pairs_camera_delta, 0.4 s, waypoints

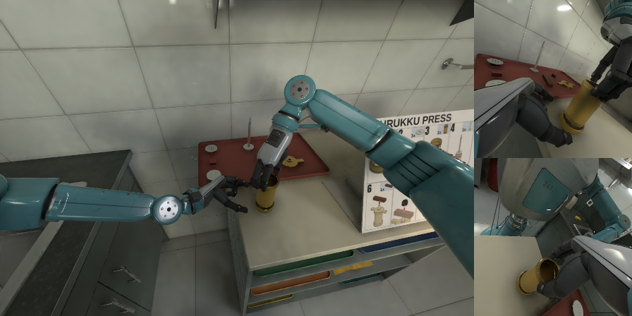R 85 56 458, -1 77 64, -67 47 -57, 49, tips 16 14 125, 24 79 125, 6 78 125. L 22 114 513, 90 37 21, -9 65 -76, 50, tips 15 -2 125, 15 -91 125, 6 -44 74. Base. Head -10 40. Camera 455, 0 -77 -64

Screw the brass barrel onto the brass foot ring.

R: position x=-1 y=-1 z=-1 rotation rx=+0.2 ry=-18.4 rz=-15.8 grip=-15 thumb thumb_x=+3 thumb_y=+32 thumb_z=-8 index index_x=-2 index_y=-18 index_z=-3 middle middle_x=+0 middle_y=-16 middle_z=-5 | L: position x=+0 y=+0 z=+0 rotation rx=-0.4 ry=-0.2 rz=+0.1 grip=-1 thumb thumb_x=+0 thumb_y=+0 thumb_z=+0 index index_x=+0 index_y=+0 index_z=+0 middle middle_x=+0 middle_y=+0 middle_z=-1 | base forward=+0 left=-1 turn_left=+0.0
